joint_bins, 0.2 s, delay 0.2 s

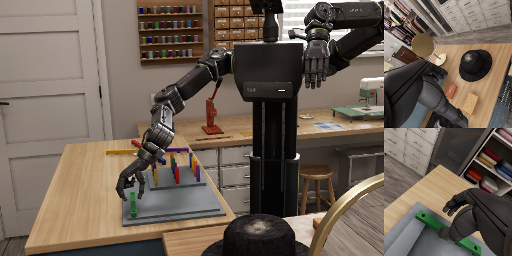R joints 62 29 -68 52 27 -68 97, 695 -319 61, 19 9 -98, 48 -88 1, 30, tips 12 18 104, 20 61 106, 6 61 105, -8 34 56, -18 33 50. L joints 134 47 -116 108 88 -68 60, 538 184 395, 0 0 -100, -100 0 0, 81, tips 13 10 103, 18 -89 104, 3 -90 105, -11 -90 102, -24 -88 86. Torso joints 872. Base. Camera 1707 244 557, -91 -33 -24, -33 94 -4

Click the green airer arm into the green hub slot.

128 128 128 128 128 128 128 96 128 128 128 128 128 128 128 128 128 128 128 128 128 128 128 128 128 128 128 128 128 128 255 128 128 128 128 128 128 128 128 128 128 128 128 128 128 128 128 128 128 128
